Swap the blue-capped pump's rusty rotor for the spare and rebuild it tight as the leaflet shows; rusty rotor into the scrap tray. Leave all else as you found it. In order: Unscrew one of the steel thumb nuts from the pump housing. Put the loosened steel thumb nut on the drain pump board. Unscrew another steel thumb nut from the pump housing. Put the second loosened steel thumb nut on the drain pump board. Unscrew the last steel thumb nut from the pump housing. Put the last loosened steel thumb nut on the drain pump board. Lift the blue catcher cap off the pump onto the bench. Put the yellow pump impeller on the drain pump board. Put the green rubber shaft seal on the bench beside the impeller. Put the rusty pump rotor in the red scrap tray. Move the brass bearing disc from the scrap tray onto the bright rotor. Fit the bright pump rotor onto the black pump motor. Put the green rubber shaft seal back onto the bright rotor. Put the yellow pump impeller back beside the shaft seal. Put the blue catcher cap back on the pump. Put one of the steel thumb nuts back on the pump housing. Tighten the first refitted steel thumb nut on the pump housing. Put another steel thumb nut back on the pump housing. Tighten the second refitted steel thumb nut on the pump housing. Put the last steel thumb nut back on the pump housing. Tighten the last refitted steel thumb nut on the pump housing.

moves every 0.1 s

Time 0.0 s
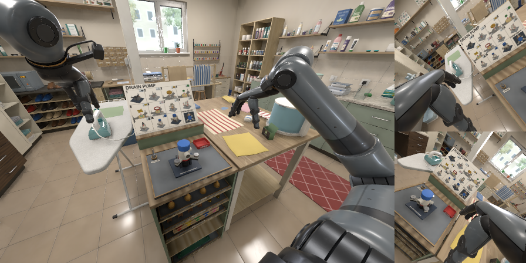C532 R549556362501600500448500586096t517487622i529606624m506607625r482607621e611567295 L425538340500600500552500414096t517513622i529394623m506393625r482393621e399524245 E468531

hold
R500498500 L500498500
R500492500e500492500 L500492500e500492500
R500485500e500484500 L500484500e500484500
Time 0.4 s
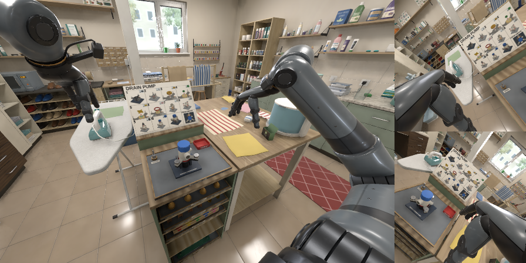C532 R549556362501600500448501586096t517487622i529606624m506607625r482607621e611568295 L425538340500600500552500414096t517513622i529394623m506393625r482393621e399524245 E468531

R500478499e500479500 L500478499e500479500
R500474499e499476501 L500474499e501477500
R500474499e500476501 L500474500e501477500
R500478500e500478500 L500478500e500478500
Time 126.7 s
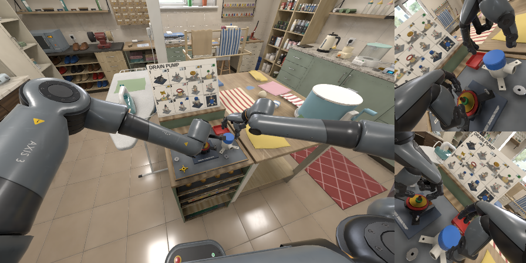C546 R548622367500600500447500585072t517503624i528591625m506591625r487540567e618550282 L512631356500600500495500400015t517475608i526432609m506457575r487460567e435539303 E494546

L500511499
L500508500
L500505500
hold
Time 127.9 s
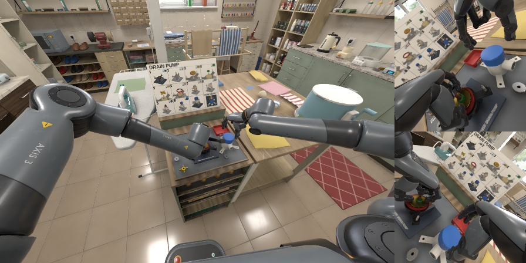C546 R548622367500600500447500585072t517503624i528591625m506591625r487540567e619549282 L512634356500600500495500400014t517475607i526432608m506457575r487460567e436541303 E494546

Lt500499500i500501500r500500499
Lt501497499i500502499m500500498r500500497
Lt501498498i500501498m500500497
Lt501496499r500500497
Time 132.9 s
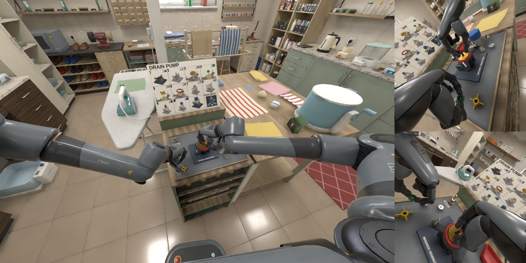C546 R514630355493599507430490571013t517532623i525562625m506561625r487540567e611564290 L482638333500600500461500408004t517467607i525440608m506454563r486457556e402539287 E494546

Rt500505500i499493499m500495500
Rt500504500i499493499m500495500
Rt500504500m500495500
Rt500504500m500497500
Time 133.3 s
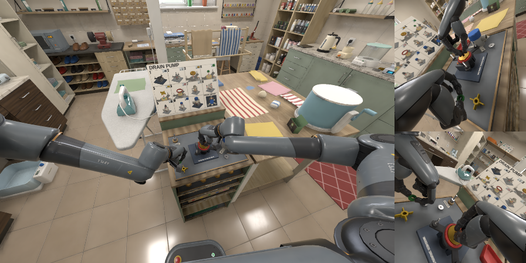C546 R514630355493599507430490571000t517537624i524554625m506555625r487540567e611564290 L482638333500600500461500408004t517467607i525440608m506454563r486457556e402539287 E494546

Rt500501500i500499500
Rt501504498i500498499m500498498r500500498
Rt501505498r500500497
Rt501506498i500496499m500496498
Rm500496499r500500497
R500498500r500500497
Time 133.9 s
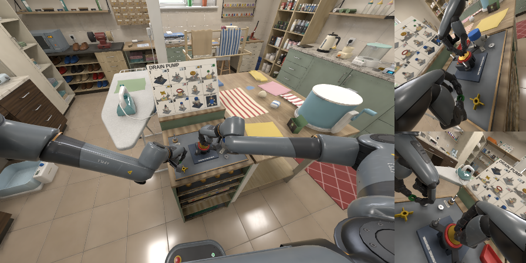C546 R514630355493599507430490571000t517539623i524553625m506554624r487540564e611564290 L482638333500600500461500408004t517467607i525440608m506454563r486457556e402539287 E494546

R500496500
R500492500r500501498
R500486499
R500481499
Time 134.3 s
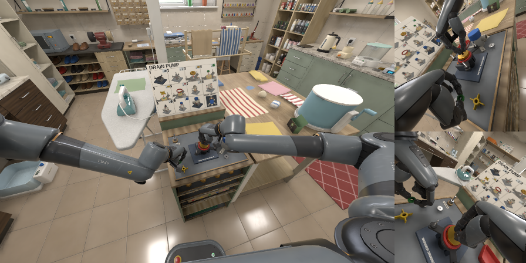C546 R514627355493599507430490571000t517538623i524552625m506554625r487541561e611562290 L482638333500600500461500408004t517467607i525440608m506454563r486457556e402539286 E494546

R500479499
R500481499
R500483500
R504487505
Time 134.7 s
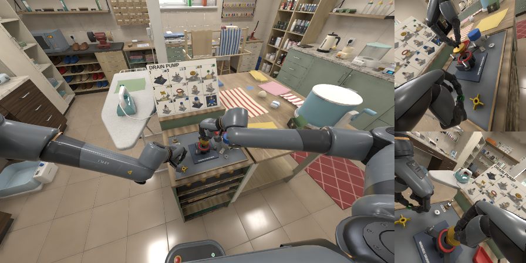C546 R514619355493599507430490571000t517539623i524552625m506553625r487541561e612558290 L482638333500600500461500408004t517467607i525440608m506454563r486457556e402539287 E494546

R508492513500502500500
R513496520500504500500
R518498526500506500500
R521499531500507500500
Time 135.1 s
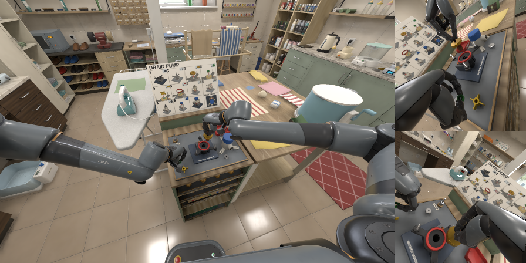C546 R520617363493600507434490574000t517539623i524552625m506553625r487541561e612556290 L482638333500600500461500408004t517467607i525440608m506454563r486457556e402539287 E494546

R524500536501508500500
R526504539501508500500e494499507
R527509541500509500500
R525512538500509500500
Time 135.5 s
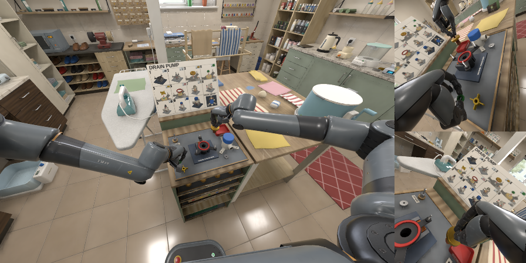C546 R531619379494600508444490582000t517539623i524552625m506553625r487541561e610556293 L482638333500600500461500408004t517467607i525440608m506454563r486457556e402539287 E494546

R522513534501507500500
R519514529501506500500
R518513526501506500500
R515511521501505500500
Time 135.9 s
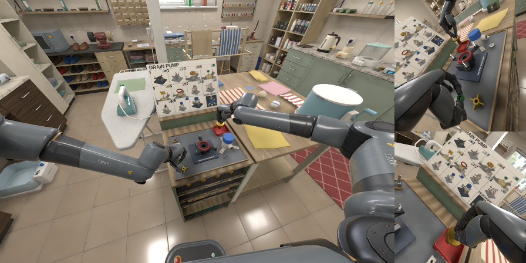C546 R540625393495599509452490587000t517539623i524552625m506553625r487541561e605560296 L482638333500600500461500408004t517467607i525440608m506454563r486457556e401539287 E494546

R510507513500503500500
R504503506500502500500
hold
R500499500
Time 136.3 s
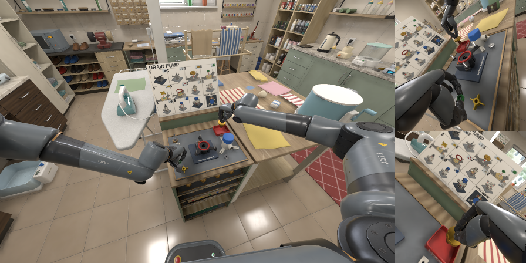C546 R543628397495599509455490589000t517539623i524552625m506553625r487541561e604561298 L482638333500600500461500408004t517467607i525440608m506454563r486457556e402539286 E494546

hold
hold
hold
R500504499
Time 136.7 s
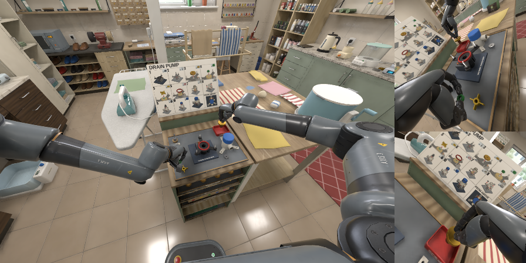C546 R543628397495599509455490589000t517539623i524552625m506553625r487541561e604561298 L482638333500600500461500408004t517467607i525440608m506454563r486457556e401539286 E494546

R501509499
R502513500
R503515500
R502513499
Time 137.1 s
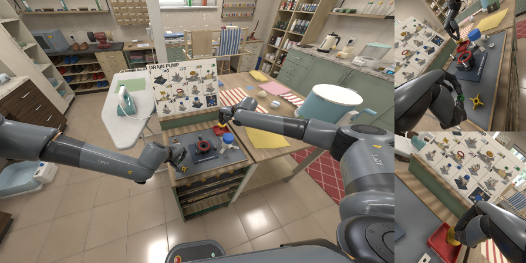C546 R543633397495599509455490589000t517539623i524552625m506553625r487541561e603564298 L482638333500600500461500408004t517467607i525440608m506454563r486457556e402539287 E494546

R501508500
R499504499
R499502498
hold
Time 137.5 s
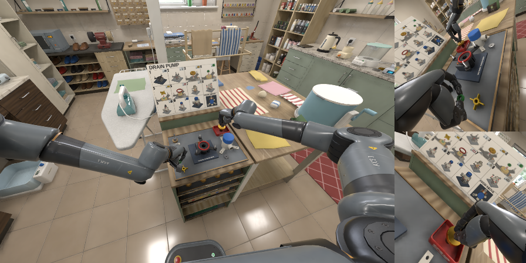C546 R543636397495599509455490589000t517539623i524552625m506553625r487541561e603566298 L482638333500600500461500408004t517467607i525440608m506454563r486457556e402539287 E494546

hold
R501500499t500504499i500498499m500498499r500500499
R501499498t500501500i500499500m500499500
R501498497t500499500i500501500m500501500r500500501
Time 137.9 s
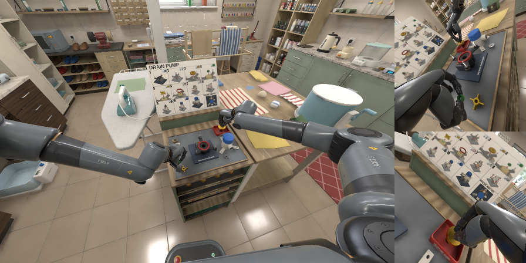C546 R544636396495599509455490589000t517538624i524552625m506554625r487541560e603566297 L482638333500600500461500408004t517467607i525440608m506454563r486457556e402539286 E494546

R501498497r500500501
R502499497t500499500i500501500m500501500
R502499497t500501500i500499500m500499500
R501500497t500498500i500503500m500503500
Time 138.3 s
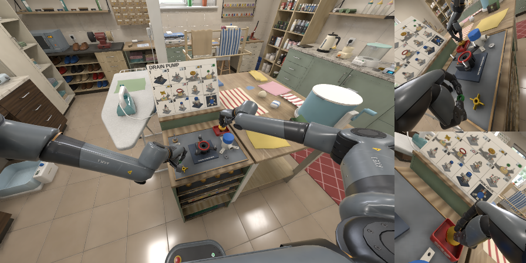C546 R544636395495599509455490589001t517537624i524554625m506555625r487541561e604565296 L482638333500600500461500408004t517467607i525440608m506454563r486457556e402539287 E494546

R501500497i500504499m500503499
Rt500492500i501514500m500510499r500499502
R501500498t500489500i501514500m500512500r500499504
Rt500492500i501510500m500509500r500499504
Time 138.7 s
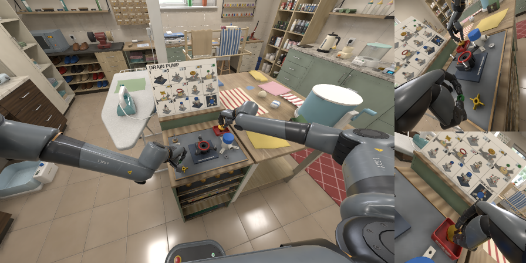C546 R545636394495599509455490589017t517531624i525564625m506564625r487540563e605565296 L482638333500600500461500408004t517467607i525440608m506454563r486457556e402539287 E494546

Ri500503500m500504500r500500503
R500500500r500500502
hold
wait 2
Rt500495500i500505500m500505500
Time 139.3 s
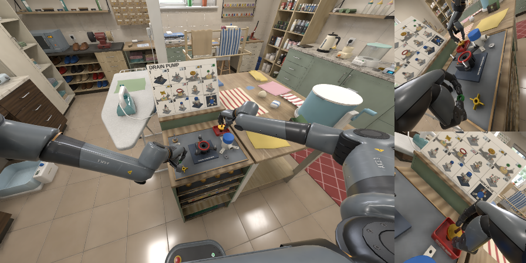C546 R545636394495599509455490589025t517526624i525567625m506568625r487540566e605565296 L482638333500600500461500408004t517467607i525440608m506454563r486457556e402539287 E494546

R500500501499500499500t500489500i501511500m500511500
R499500502498500499500t500487500i501513500m500513500
R498500502497500498500m500509500e494494507
R499501503496500498500
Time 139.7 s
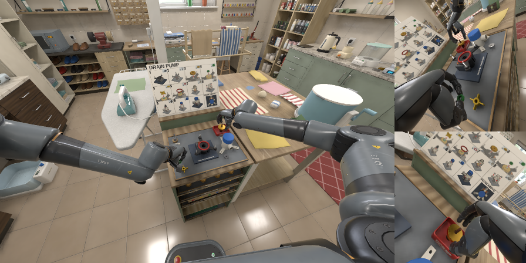C546 R544636395497600506455494589050t517514624i527580625m506580625r487540566e603564297 L482638333500600500461500408004t517467607i525440608m506454563r486457556e402538287 E494546

R499501503496500498500
R499501503497500498500
R498501502497500498500
R500504502
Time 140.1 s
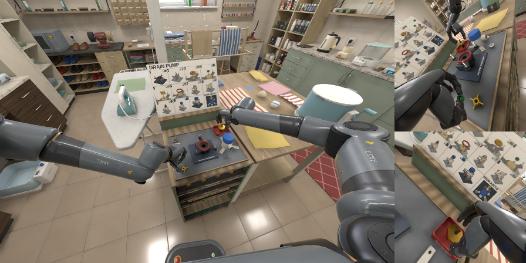C546 R544637396500600501455499589051t517513624i527581625m506581625r487540566e600563300 L482638333500600500461500408004t517467607i525440608m506454563r486457556e402538287 E494546

R500507501
R500510500
R500510500
R500507500
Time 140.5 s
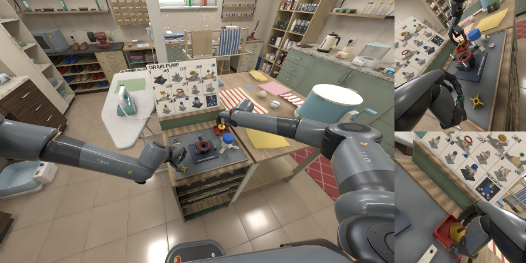C546 R544641396500600500455500589051t517513624i527581625m506581625r487540566e599565301 L482638333500600500461500408004t517467607i525440608m506454563r486457556e401538287 E494546

hold
Lt501496500i500505497
Rt500504500i500497500m500497500
Rt500506500i499492500m500492500
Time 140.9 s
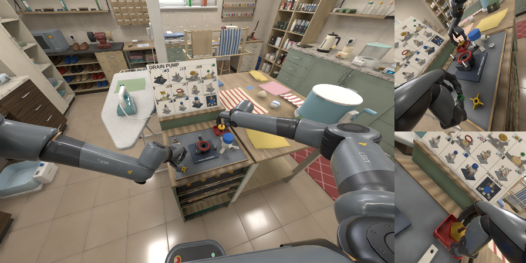C546 R544641396500600501455499589049t517514624i527580625m506580625r487540566e599565301 L482638333500600500461500408004t517468608i525440608m506454563r486457556e402538287 E494546

Rt500506500i499490500m500489500
Rt500505500i500500499m500495500
Rt500500499i500499500m500500499
R500500499499500500500t500507499i500497499m500499499r500500499
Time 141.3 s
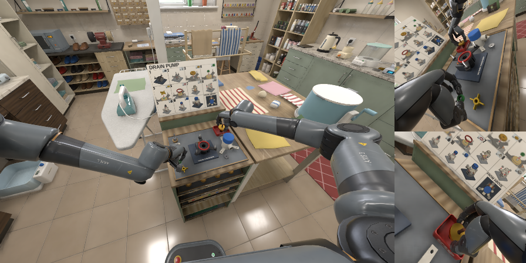C546 R544641396500600500455500589041t517518623i526576625m506575625r487540566e599565301 L482638333500600500461500408004t517468608i525440608m506454563r486457556e402538287 E494546

Rt501512498i499492499m500494498r500500497
R500499500t501515498i499491499m500492498
Rr500500497
Rt501515497i499492499m500492498r500500497
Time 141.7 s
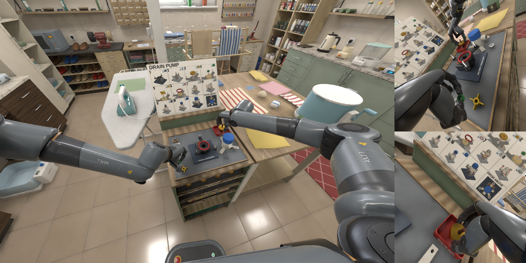C546 R544641396500600500455500589037t517519623i526573625m506574624r487540563e599565301 L482638333500600500461500408004t517468608i525440608m506454563r486457556e402538287 E494546

hold
Rm500492498r500500497
Rr500500497
hold
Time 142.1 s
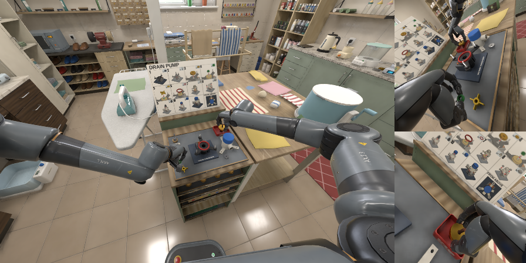C546 R544641396500600500455500589037t517520623i526573625m506573624r487540559e599565301 L482638333500600500461500408004t517468608i525440608m506454563r486457556e402538287 E494546

R500497500r500501498
R500494500
R500487500
R500482499r500501499
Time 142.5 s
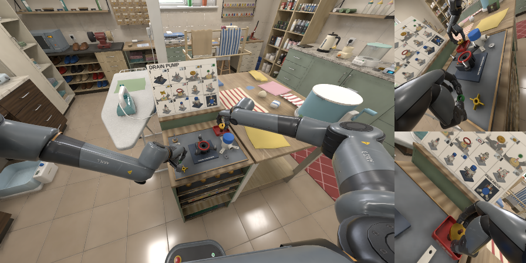C546 R544637396500600500455500589037t517520623i526573625m506573624r487541558e599564301 L482638333500600500461500408004t517468608i525440608m506454563r486457556e402538286 E494546

R500479499
R500480499
R498482499500499500500
R495486498500498500500
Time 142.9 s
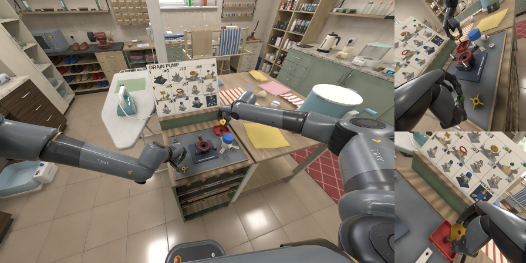C546 R544629396500600500454500589037t517520623i526573625m506573624r487542557e601560300 L482638333500600500461500408004t517468608i525440608m506454563r486457556e401538287 E494546

R481491495500496500500e496494504
R468494492500493500500e492496506
R458495489500490500500e487499510
R454496487500489499500
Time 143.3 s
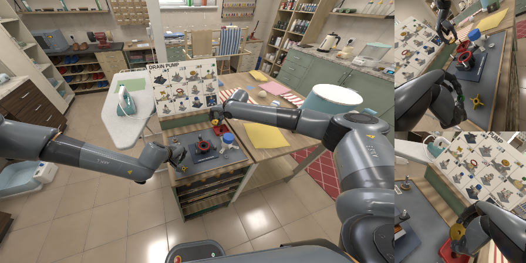C546 R529627392500600500444500583037t517520623i526573625m506573624r487542557e598559303 L482637333500600500461500408004t517468608i525440608m506454563r486457556e402538287 E494546

R452495487500489500500
R453495488500488500500
R453495488500488500500
R453496487500489500500
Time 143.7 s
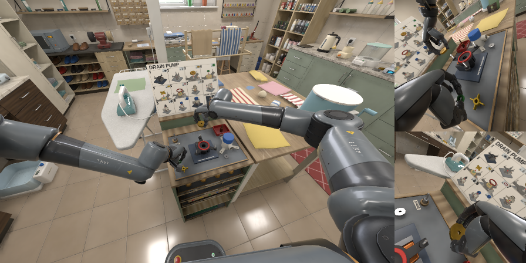C546 R508625387500600500430501572037t517520623i526573625m506573624r487542557e589560307 L482637333500600500461500408004t517468608i525440608m506454563r486457556e401538287 E494546

R452495487500489501500e476498511 Lt501495498i500505498
R452494487500489501500
R453495487500489500500
R454496487500489500500
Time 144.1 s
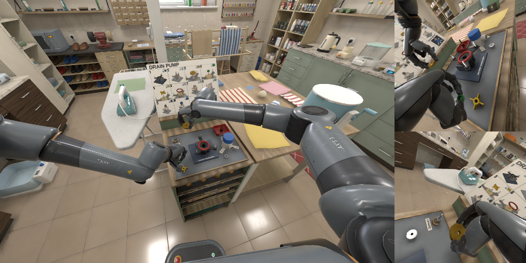C546 R487623382500600499419500559037t517520623i526573625m506573624r487542557e578560312 L482637333500600500461500408004t517468608i525440608m506454563r486457556e402538287 E494546

R454495488501489500500
R457496488501490500500
R468496492500492500500
R482497495500496500500
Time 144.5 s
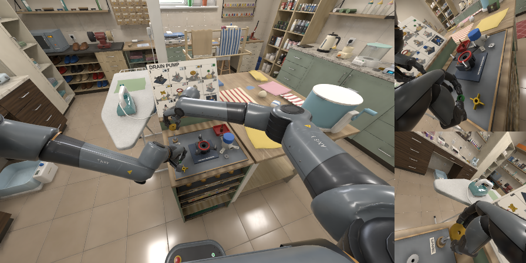C546 R472622378500600500412501548037t517520623i526573625m506573624r487542557e565561315 L483637333500600500461500408004t517468608i525440608m506454563r486457556e402538287 E494546

R493499498
R499500499500499501500
hold
R500499500
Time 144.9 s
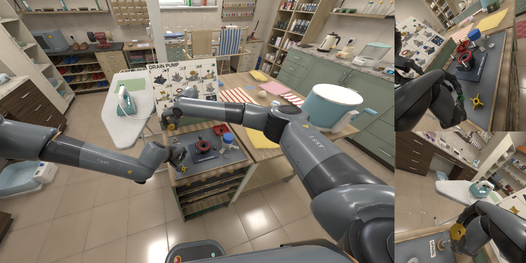C546 R470622377500600500412500547037t517520623i526573625m506573624r487542557e564561315 L482637333500600500461500408004t517468608i525440608m506454563r486457556e401538286 E494546

hold
hold
R501501499
R501504499e500499500
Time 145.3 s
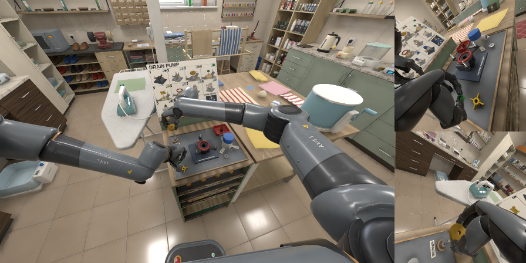C546 R470622377500600500412500547037t517520623i526573625m506573624r487542557e564561315 L482637333500600500461500408004t517468608i525440608m506454563r486457556e402538287 E494546

R502511500e499501500
R502515500
R502519500
R502517500
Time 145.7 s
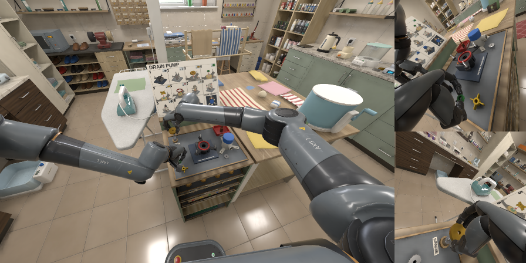C546 R471630377500600500412500547037t517520623i526573625m506573624r487542557e563563314 L483637333500600500461500408004t517468608i525440608m506454563r486457556e402538286 E494546

R502512500
R501506500
R501502500
hold
hold
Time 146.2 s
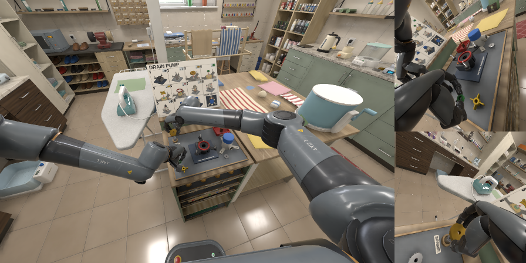C546 R472632377500600500412500547037t517520623i526573625m506573624r487542557e563565314 L482637333500600500461500408004t517468608i525440608m506454563r486457556e402538287 E494546

hold
R501501500
R501502500
R501504500
R500505500
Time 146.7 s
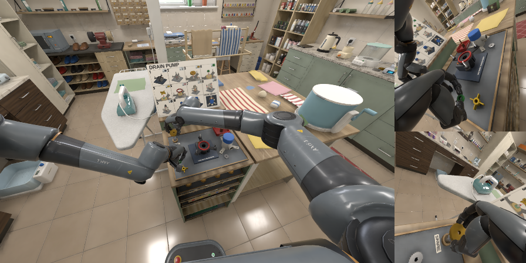C546 R472633378500600500412500547037t517520623i526573625m506573624r487542557e563566314 L482637333500600500461500408004t517468608i525440608m506454563r486457556e402538287 E494546

R500504500
R500503500
hold
R500500499
